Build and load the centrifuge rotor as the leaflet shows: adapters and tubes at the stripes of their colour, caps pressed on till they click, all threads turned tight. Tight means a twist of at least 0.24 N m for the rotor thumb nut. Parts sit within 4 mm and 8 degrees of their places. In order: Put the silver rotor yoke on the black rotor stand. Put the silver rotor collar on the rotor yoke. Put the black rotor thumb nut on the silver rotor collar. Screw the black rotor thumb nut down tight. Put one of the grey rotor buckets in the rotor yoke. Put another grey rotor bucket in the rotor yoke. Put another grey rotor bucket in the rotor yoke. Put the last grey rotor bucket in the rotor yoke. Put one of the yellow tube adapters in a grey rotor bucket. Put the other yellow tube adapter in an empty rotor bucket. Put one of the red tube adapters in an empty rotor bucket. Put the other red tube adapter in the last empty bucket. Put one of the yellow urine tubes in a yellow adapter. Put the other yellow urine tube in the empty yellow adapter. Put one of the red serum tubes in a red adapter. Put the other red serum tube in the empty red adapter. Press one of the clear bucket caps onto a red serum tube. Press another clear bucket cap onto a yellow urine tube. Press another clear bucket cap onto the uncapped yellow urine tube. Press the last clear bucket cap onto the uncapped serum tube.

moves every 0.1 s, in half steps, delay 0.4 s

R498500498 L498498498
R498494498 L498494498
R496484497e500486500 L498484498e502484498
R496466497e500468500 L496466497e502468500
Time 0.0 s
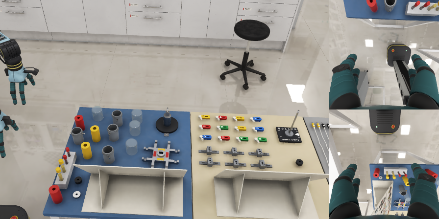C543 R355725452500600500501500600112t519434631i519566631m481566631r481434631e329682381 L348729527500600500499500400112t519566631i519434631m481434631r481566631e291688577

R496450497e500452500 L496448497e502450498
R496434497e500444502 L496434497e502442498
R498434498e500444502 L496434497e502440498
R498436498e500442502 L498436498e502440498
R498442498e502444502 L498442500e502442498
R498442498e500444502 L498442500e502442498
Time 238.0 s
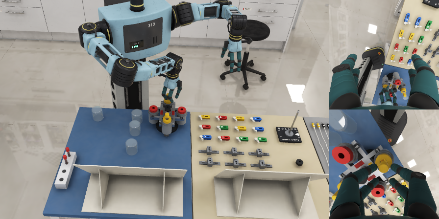C543 R513765566499600500559500581026t519479631i519521631m481521630r481479631e461689513 L585726590500600500522500402112t519566631i519434631m481434631r481566631e579691663

R437448444500518500500t500509497i500485495m500486495r500514495e431460453
R408466414500528500500t500496502i500506502m500506502r500493502
R389480397500536500500m500507503
R380492387500542500500i500510503
R376496386500546502500
R376500386500548502500r500498501e323484476
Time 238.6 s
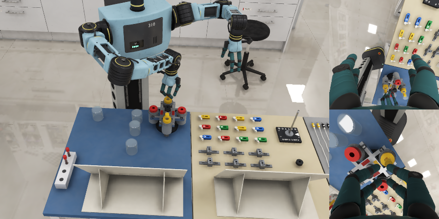C543 R507757561500600500563500578007t519487628i519509628m481510628r481490628e452683507 L586726590500600500522500402112t519566631i519434631m481434631r481566631e579691663

R376500386500550502500e322484496
R374500386500554502500e320488516
R374500388500556502500e321494535
R369500391500558502500e328498554
R367500395500558502500e339500571
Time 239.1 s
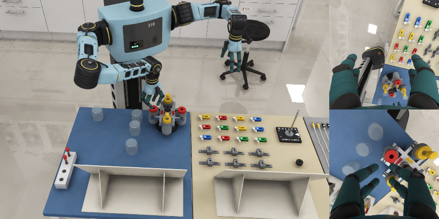C543 R482756536501600501585499553022t519481631i519519631m481519631r481481631e418679499 L585726590500600500522500402112t519566631i519434631m481434631r481566631e578691663

R362500400500558502500
R361500404498558502500
R355502411497558504500
R353502415497558504500
R350502418499558504500
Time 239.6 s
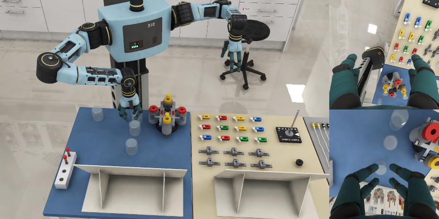C543 R457755514501600501599499517022t519481631i519519631m481519631r481481631e383678509 L585726590500600500522500402112t519566631i519434631m481434631r481566631e578691663

R350500420500556502500
R350500420500554502500
R350502420500552502500
R350510420500550502500e476514555
R353522425500548502500
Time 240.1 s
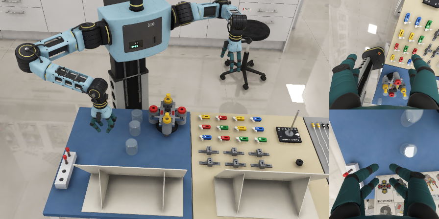C543 R431756498501600500598499481022t519481631i519519631m481519631r481481631e362682530 L585726590500600500522500402112t519566631i519434631m481434631r481566631e579691663

R370546432498542502500
R392570446498536502500
R426582462497528504500
R455578480497522504500
R477554492
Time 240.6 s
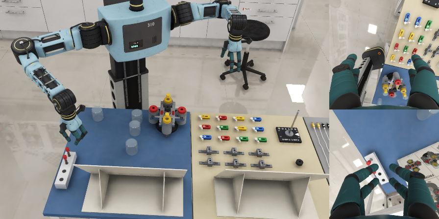C543 R402758482502600501586499449022t519481631i519519631m481519631r481481631e356684541 L585726590500600500522500402112t519566631i519434631m481434631r481566631e579691663

R490528498
hold
hold
hold
hold
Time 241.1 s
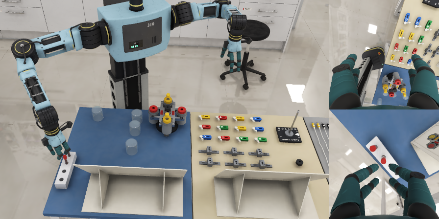C543 R390771475500600500576500435022t519481631i519519631m481519631r481481631e358684537 L585726589500600500522500402112t519566631i519434631m481434631r481566631e579691663

hold
hold
R502498502
R504498503
hold
hold
